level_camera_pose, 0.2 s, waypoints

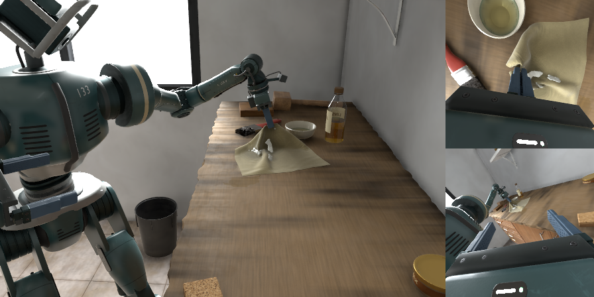R -292 298 569, 74 7 67, 64 24 -73, 110. L 152 437 1205, 31 95 0, -3 1 -100, 2. Camera 1417, -1 40 92, 100 2 0
R427574392574507567564524427110 L538609551531595500497501400002

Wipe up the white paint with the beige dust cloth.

L538614554530595498496500400002
